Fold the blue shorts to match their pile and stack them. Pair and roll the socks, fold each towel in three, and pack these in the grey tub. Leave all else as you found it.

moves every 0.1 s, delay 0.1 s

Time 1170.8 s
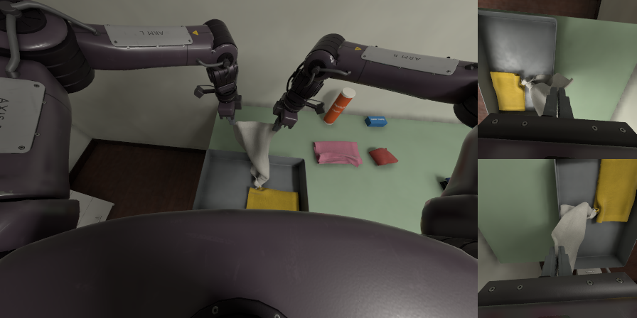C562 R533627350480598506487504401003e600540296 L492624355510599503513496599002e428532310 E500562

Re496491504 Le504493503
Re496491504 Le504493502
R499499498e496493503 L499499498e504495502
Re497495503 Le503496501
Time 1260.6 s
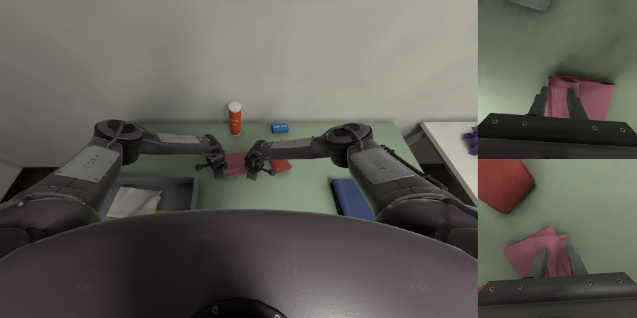C562 R518702336507597523473524407034e567583302 L473702334498600509485491598032e425581303 E500562

R500509499500501500500 L500509499
R500510499 L499510500
R500509499 L499509500
R500508499e492503500 L500507499
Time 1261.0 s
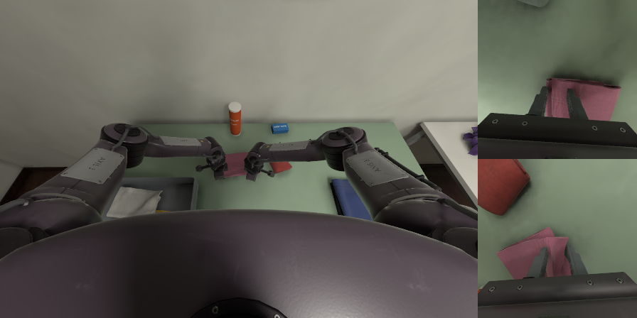C562 R518707336507597523472524407034e565586301 L473706334498600509485491598032e428583302 E500562

R500505499 L500506498
R499503499
R499502495
R498501491 L499500499
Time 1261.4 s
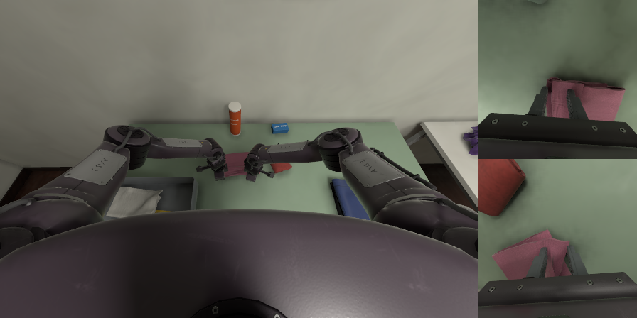C562 R518708336507597523472525407034e563586301 L473707334498600509485491599032e428584302 E500562

R498501490
R498501491 L500500498
hold
hold
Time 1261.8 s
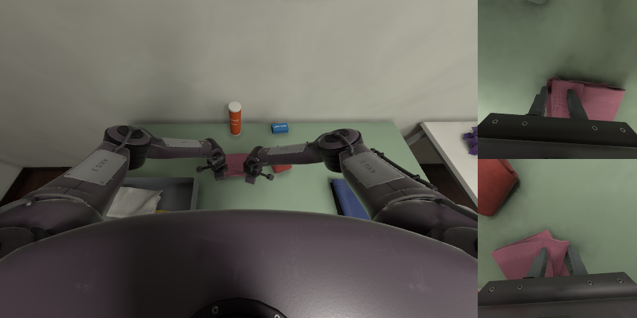C562 R517708333507597524472525407034e564587301 L473707334498600509485491598032e428584302 E500562

hold
R500501498500500500490 L500500498499500499490
R500501498500500500490 L499500498499500499490
R500501498500500500490 L499501499500500500490
hold
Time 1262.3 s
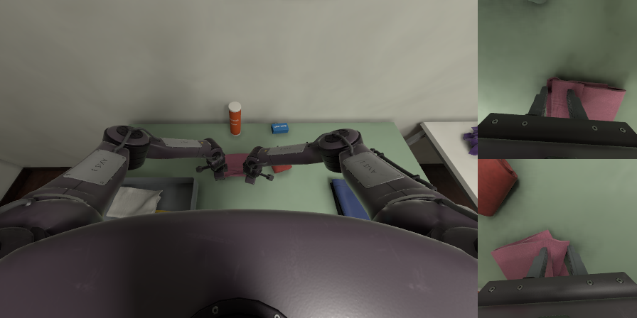C562 R517708333507597524472525407029e563587301 L473707334499600509485491599029e428584302 E500562

R501501498499500500490 L501500498499500500490
R501501498499500501490 L500500497499500500490
R501501498500500500490 L500500498500500500490
R501501498500500500500 L500501498
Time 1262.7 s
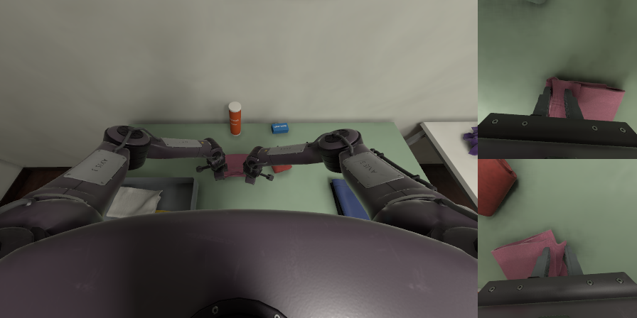C562 R517708333507597523472524407020e564587301 L473707334499600509485491599023e428584302 E500562

R500501498500500500491
R500502499500500500491 L500500498499500500493
R500502499499500500492 L500500498499500500493
L500501498
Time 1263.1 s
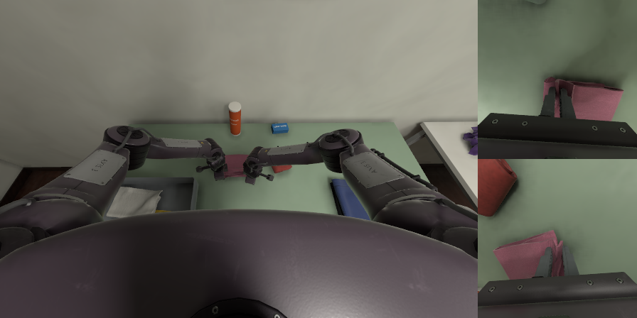C562 R517708333507597524472525407017e564587301 L473707335499600509485491599005e428584302 E500562

R501501499
R501501498
R501501499500500500495
R501501499500500500495 L500501499
R501501498500500500495
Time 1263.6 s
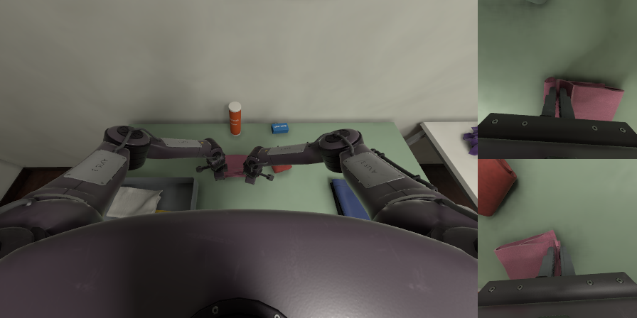C562 R517708333507597524472524407009e564587301 L473708334499600509485491599005e428584302 E500562

hold
R501501499
hold
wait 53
R502497500498498500500 L500499498
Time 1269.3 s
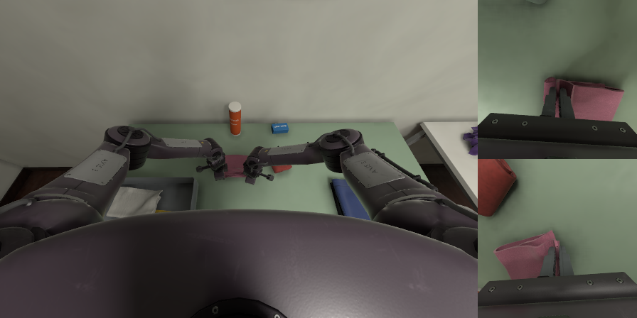C562 R517708333507597524472524407006e564587301 L473708335499600508485492599005e428584302 E500562

R503494502497495500500 L500495498
R503490504496492500500 L501491499
R503487504495491501500 L501488499499500500500
R504486505495491501500 L500486499
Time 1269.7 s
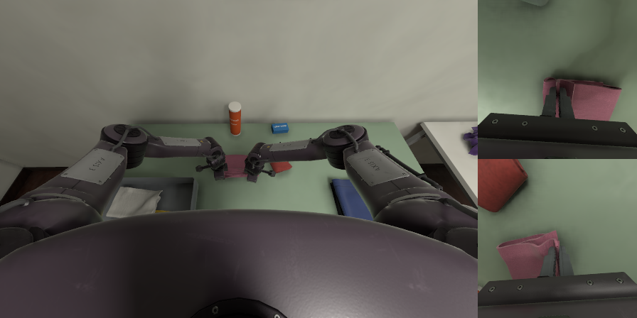C562 R518704335504598518482519403006e566583302 L473704334499600508485492599005e427582302 E500562

R504487505495491501500 L500486498499500500495
R503487505495491501500 L500487499
R504487506495492501500 L500487500499500499500
R504487507495492501500 L500488500
